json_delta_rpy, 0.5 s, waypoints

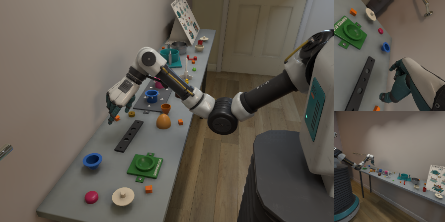R 616 -206 890, 34 -11 -93, 33 94 1, 48, tips 15 4 124, 15 90 126, 6 44 74, -10 40 66, -21 39 59. Base. Camera 284 498 1403, 19 -82 -55, -98 -22 0

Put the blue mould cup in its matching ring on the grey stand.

{"arm": {"position": {"x": 21.7, "y": 175.3, "z": -14.2}, "rotation": {"roll": -0.7, "pitch": -0.9, "yaw": 18.9}, "grip": 0.49, "thumb": {"thumb_x": 0.0, "thumb_y": 0.8, "thumb_z": 0.0}, "index": {"index_x": 0.0, "index_y": 0.2, "index_z": 0.0}, "middle": {"middle_x": 0.0, "middle_y": 0.1, "middle_z": -0.5}, "ring": {"ring_x": 0.0, "ring_y": 0.3, "ring_z": -0.6}, "little": {"little_x": 0.2, "little_y": 0.0, "little_z": 0.1}}, "base": {"forward": 0.0, "left": -0.1, "turn_left": 0.0}}
